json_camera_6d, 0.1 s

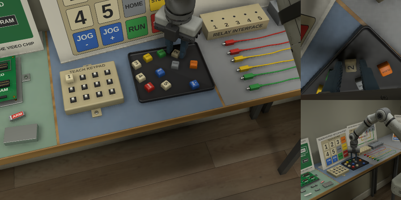R 71 -135 903, 2 57 82, 87 40 -30, 29. Camera 685, -2 -57 -82
{"arm": {"position": [0.071, -0.135, 0.903], "rotation": [0.501, -0.715, 0.488, 0.865, 0.403, -0.298], "gripper": 0.029}}

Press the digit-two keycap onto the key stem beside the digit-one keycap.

{"arm": {"position": [0.071, -0.135, 0.903], "rotation": [0.501, -0.715, 0.488, 0.865, 0.403, -0.298], "gripper": 0.000}}
